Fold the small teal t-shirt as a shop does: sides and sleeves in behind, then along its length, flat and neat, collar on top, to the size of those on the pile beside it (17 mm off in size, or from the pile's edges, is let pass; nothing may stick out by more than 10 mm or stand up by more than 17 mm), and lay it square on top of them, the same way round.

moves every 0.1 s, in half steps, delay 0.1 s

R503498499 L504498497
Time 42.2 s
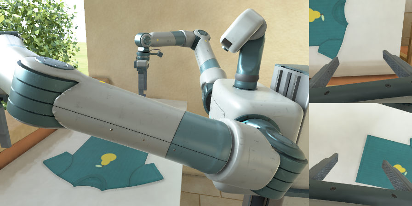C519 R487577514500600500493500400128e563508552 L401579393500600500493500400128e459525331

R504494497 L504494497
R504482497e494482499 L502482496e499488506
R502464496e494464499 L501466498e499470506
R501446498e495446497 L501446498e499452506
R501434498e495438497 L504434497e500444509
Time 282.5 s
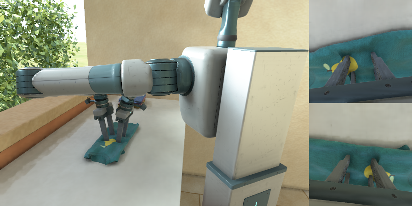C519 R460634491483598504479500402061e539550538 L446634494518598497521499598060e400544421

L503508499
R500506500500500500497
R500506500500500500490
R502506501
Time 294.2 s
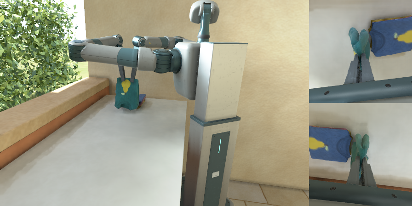C519 R463581599482598503483500401007e545517646 L449581601518598497517500599006e403526527

hold
hold
hold
hold
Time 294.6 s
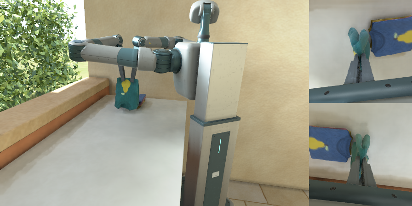C519 R463581599482598503483500401007e545517646 L449581601518598496517500599006e403526527

hold
hold
hold
hold
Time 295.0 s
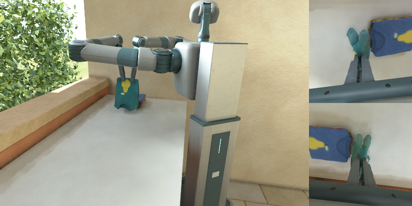C519 R463581599482598503483500401007e545517646 L449581601518598497517500599006e403526527

hold
hold
hold
hold
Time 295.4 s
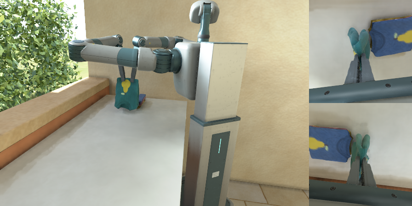C519 R463581599482598503483500401007e545517646 L449581601518598497517500599006e403526527

hold
R504500509498498499500 L504500509
R506502519 L505504521499498502500
R507504531496498500500 L507506531
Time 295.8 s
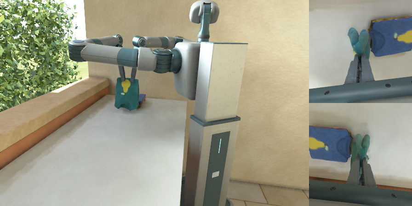C519 R463581599482598503483500401007e545518646 L449581601518598497517500599006e403526527

R507506538 L507508538496498503500
R509508543495500502500 L509508543496498503500
R509508548495500502500 L508510545495498502500
R510510550495498502500 L509512548495498502500
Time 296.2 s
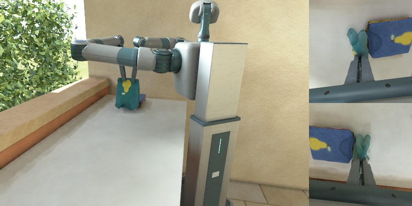C519 R464583605483598501484498401007e548520650 L450583607517598495516502599006e404525534

R509512552493498501500 L509514552495500502500
R511516553493500501500 L510516555495500502500
R509518557493500501500 L509518557495500502500
R511522557493500501500 L511520557493500501500
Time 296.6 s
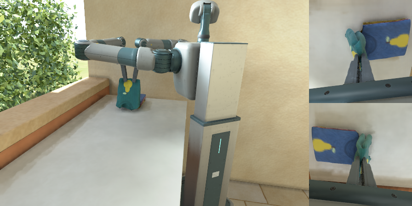C519 R465585613482598497485494401007e553523655 L451585616516598492516506599006e405526544

R512524558493502501500 L511522557492500503500e518504573
R512526558492502503500 L511524557492502503500e522500575
R512526560492504503500 L511526557494502503500
R511530557490504502500 L512528556495504502500
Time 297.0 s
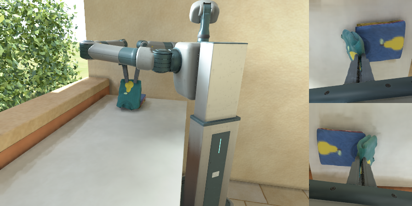C519 R467589623482598492484489402007e558528659 L452589625516598487516511598006e408526556

R510530555490504502500 L512530556493504501500
R511532553491504500500 L511532553493504501500
R511532553491506500500 L510532550493506501500
R510532550491506500500 L509532548495506502500
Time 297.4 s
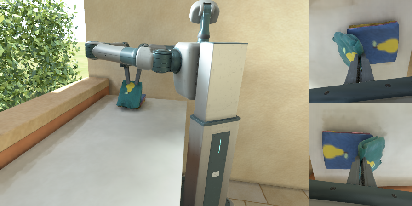C519 R468594632481597487482484403007e563533663 L454594634515597482518515597006e412528567

R510532546491508500500 L510532546496506500500
R509532543493506501500 L509532543496506500500
R509532539493506501500 L508532540496506500500
R508530536493506501500 L507530538496506500500
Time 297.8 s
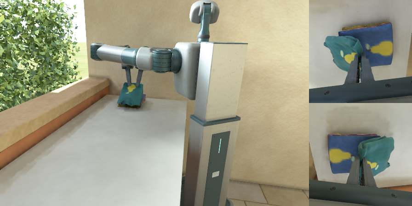C519 R469600640480597483479479405007e567538665 L455600642515597478521518596006e417531576

R508526533493506501500 L508528533496506500500
R508524529496506500500 L508526529
R508522524496504500500 L506520523497504501500
R505514516 L505514516
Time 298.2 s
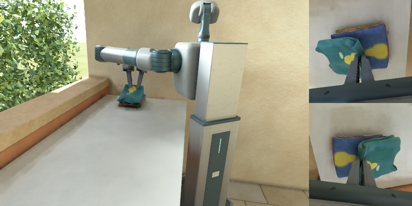C519 R470605646480596480476475406007e569543666 L456605648514596475525521595006e421534583

L503506506
hold
hold
hold
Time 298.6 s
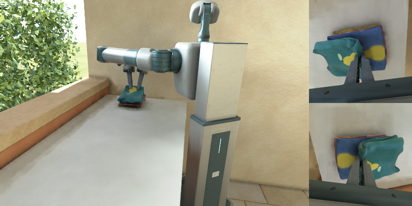C519 R470607648480596479475474407007e570544666 L456607650514596474525522594006e423535586

hold
hold
R503504506500502500500 L504504505497502501500
R503510511497504501500 L503508511
R504516518496504500500 L504516518496504500500
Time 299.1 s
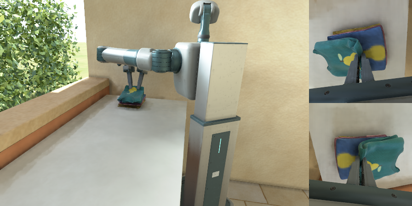C519 R470607648480596479475474407007e570544666 L456607650514596474525522594006e423535586

R506520523496504500500 L504520522496504500500e528510537
R505522525496504500500 L505524525496506500500
R506524528496506500500 L504524527
R506524528496506500500 L504524527497504501500
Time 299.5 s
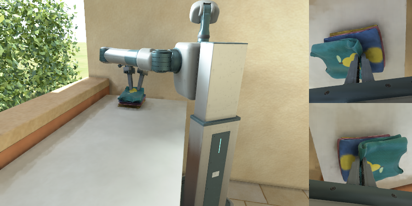C519 R471610652479595477473472408007e570547666 L456610654514595471528524593006e427536591

R506524528496504500500 L505522525497504501500
R506520523496504500500 L504520522
R505516521 L506518519
R504510513 L502510513500502500500
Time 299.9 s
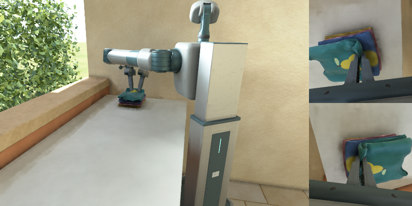C519 R471615656479594475471469410007e571549666 L457614658513594469530526592006e431539596

L503504506
hold
hold
hold
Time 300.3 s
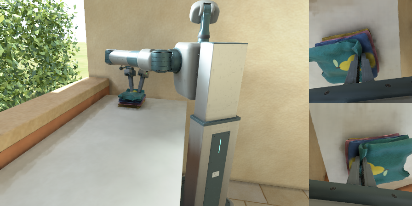C519 R471616658479594474470469410007e571550666 L457616660513594469530526592006e433540597

hold
R503500504 L503500504500502500500
R504502509498502499500 L504502509
R505504512 L505504512497504501500
R506504514497504501500 L504504513
hold
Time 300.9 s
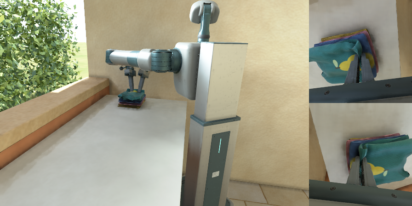C519 R471616659479594473469468410007e571551666 L457616661513594469531526591006e434540599

L504502505500502500500
hold
L503500499
hold
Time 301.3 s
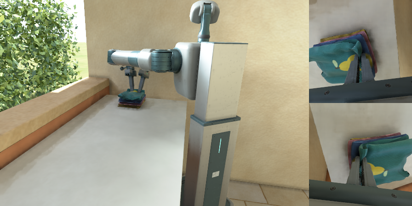C519 R472617660478594473469467411007e571551666 L457617662513594468532527591006e436541601

hold
R504500502501500498523 L503500499500500500523
hold
hold
hold
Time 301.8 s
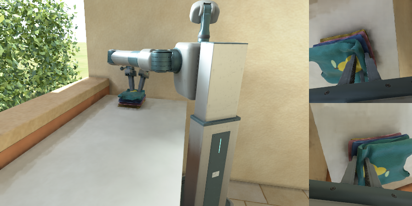C519 R472617661479594473468467411030e571551666 L457617663513594468532527591029e436541601

L502496496
hold
R504498502502500501500 L502498501503500499500
R504498513504500500500 L504498513504500500500
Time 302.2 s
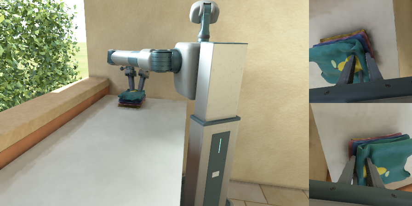C519 R472617660479594473468467411030e571551666 L457617663513594468532527591029e436541601

R505496525509500500500 L506496523509500500500
R508492533512500499500 L509494534512500499500
R508490536514500498500 L508490536514500498500
R508488536517500498500 L508488536517500498500
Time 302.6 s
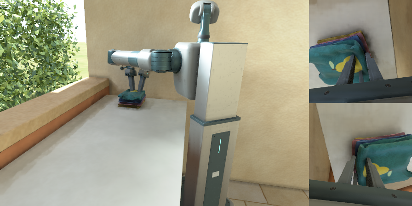C519 R472617664479595476468471410030e571550666 L458617666513595471532523592029e436541601

R508484533517500498500 L508484533517500498500
R508478529517500498500 L508478529517498498500e497488496
R507472522516498499500 L507472522516498499500
R507466517516496499500 L505466516516496499500
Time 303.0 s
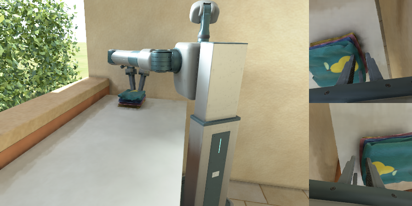C519 R473615669481597485468479408030e571546666 L459615671515597480533515593029e436540601

R505462512516494499500 L505462512514494498500
R503460506514494498500 L503460506512494499500
R502460501512494499500 L504460502509494500500
R502460496510494498500 L501460498507494499500
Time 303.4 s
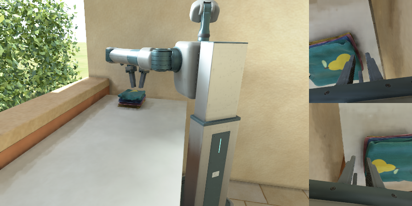C519 R474609672481598493470488405030e571541667 L459609674516598488530507595029e433537598

R503462495509494500500 L503460495507494499500
R502462492507494499500 L502460492505494498500
R503462490507494499500 L501462489504494500500
R502462488e492486498 L500462487504496500500e489480487
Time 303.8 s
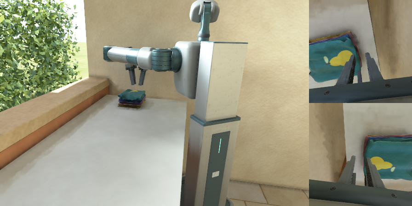C519 R473603671482598498473493404030e571536667 L459603674516598493527503596029e430534595

R501460485504496500500e493482496 L501462485504496500500e489480487
R499460481504496500500 L499460479503496499500e489478487
R499464479504496500500 L499462479
R499474484 L499474484500496500500
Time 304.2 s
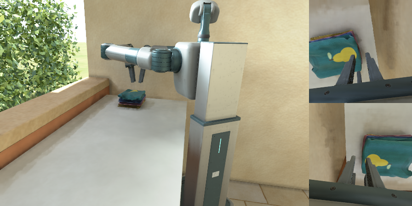C519 R473597669482598500476496403030e571533667 L459598672517599496524500597029e427530591

R503486490500498500500
hold
hold
R498500490500500500516 L497498485500500500512
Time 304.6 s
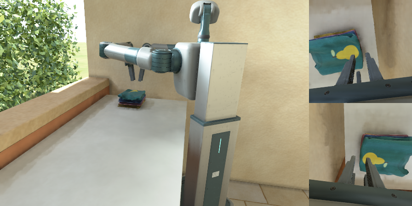C519 R473594667482598501477497403030e570531667 L458595670517599496523500597029e426529590

R492500480 L491498470
R487502468501498498500 L482500452
R484504462 L478502443
R481506459 L474504437500498500500
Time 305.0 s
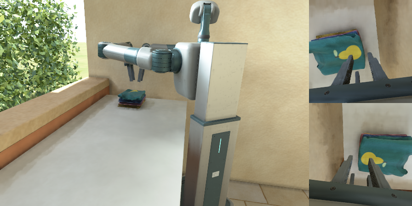C519 R472595665483598501477497403046e569531666 L457595666517599496523500597041e423529586

R480510456 L472506432
R479512453502498501500 L473508427499498502500
R478514450 L473510423
R477516450503498499500 L474512419e464506430
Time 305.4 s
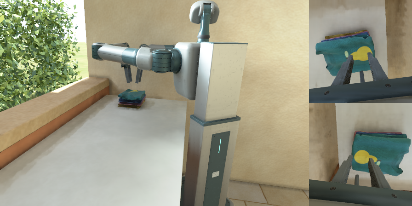C519 R468597659483599501478497402046e565531664 L452596656516599497522500598041e417530576

R476518447501498498500 L476514416500498500500e465502423
R476520442 L477516409e465508416
R478524443 L477520405500498500500e467514413
R480524451500498500500 L479522406e472514415
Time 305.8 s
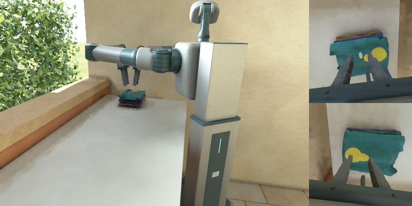C519 R464600650484599502479498402046e559533660 L447599643516599497521500598041e411531563

R485532460 L483528412
R490540472 L487534430
R495542484 L493538449500500500500
R497544492 L499548468
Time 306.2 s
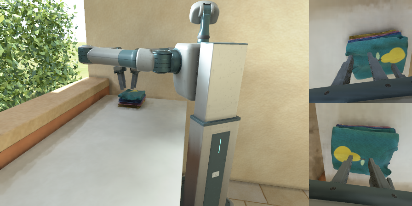C519 R460605643485599502480499402046e555536657 L443603628516599497520499598041e406533550

R498544495 L503558481
R499538497 L505556491
R501534498 L505550496
R500520500 L505532498
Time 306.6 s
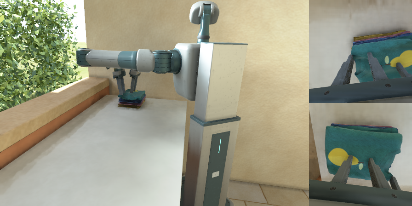C519 R459612642485599501480498402046e554540656 L443612624516599497520499598041e405537546

hold
R503502499
hold
hold
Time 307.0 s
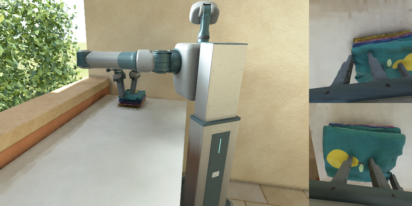C519 R459615642484599501480498402046e554542656 L443616624516599497520499598041e405539546

hold
hold
R503500499 L503500499
R503502499
L503502499
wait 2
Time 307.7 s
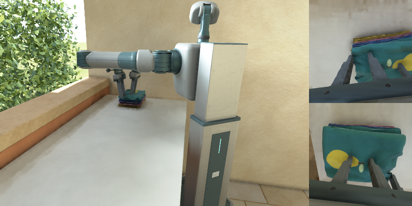C519 R459615642484599501480498402046e554542656 L443616624516599497520499598041e405539546

R501502498 L504500497
hold
hold
L503502499
R502502501
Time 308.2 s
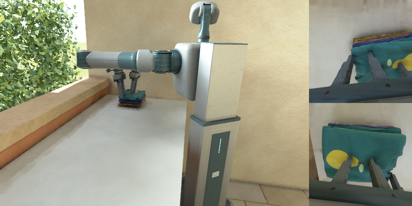C519 R459616642484599501480498402046e554542656 L444617624516599497520499598041e405539546

hold
hold
hold
R503502499 L503502499
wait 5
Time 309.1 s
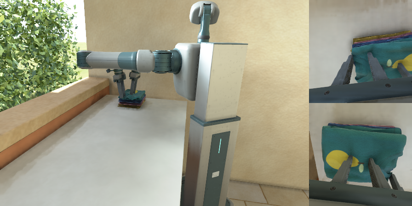C519 R459616642484599501480498402046e554543656 L443617624516599498520499598041e405539546

R503490499 L503490499
R503480499 L504478497
R502466501 L503464499
R503456499 L503454499
R503448499 L503446499e500472504
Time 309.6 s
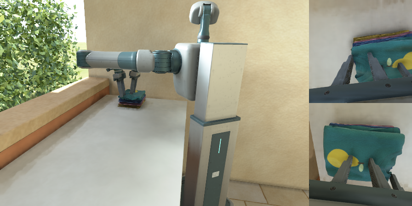C519 R459613642485599501480498402046e554541656 L444614624516599497520499598041e405538546

R503444499 L503442499e501472503
R503442499 L503440499
R503442499 L503440499
R503440499 L501440498
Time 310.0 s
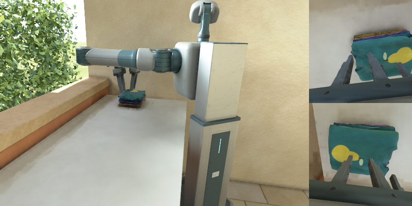C519 R459605642484599502480498402046e554536656 L444605624516599497520499598041e405534546

R503440499 L503440499
R503444499 L504442497
R504448497 L503446499
R504454497 L503452499
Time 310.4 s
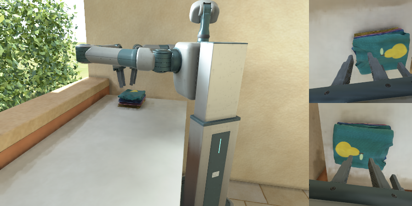C519 R459596643484599502480498402046e554530656 L444596624516599498520499598041e405531546

R503460499 L503460499
R503474499 L503472499
hold
hold
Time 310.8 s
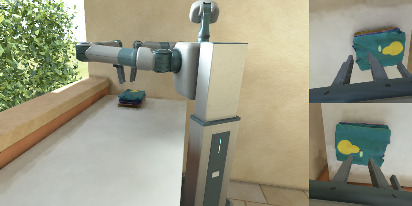C519 R459590642484599502480498402046e554527656 L444590624516599498520499598041e405528546

hold
R508504493500500500514 L504504505500500500518
R515510485 L505512512
R520518479 L507520517
R522524475 L507524522
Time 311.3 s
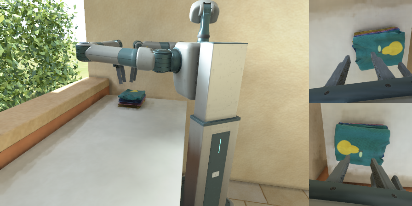C519 R460590642484599502480498402060e554527656 L444590625516599497520499598059e405528546

R524530472 L506528523
R525532470 L506530523
R524536472 L506536523e507508526
R524538472 L507538522e507508526
